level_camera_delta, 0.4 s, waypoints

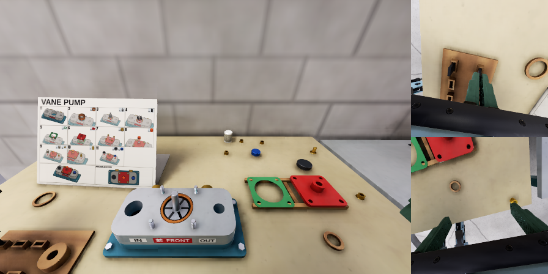R 390 223 134, 1 100 0, 100 -1 -5, 110. L -478 347 166, 0 100 1, 1 -1 100, 4. Base. Camera 407, 0 51 86, 100 0 0

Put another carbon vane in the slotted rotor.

R500500500 L522462505500508500496 B500500500
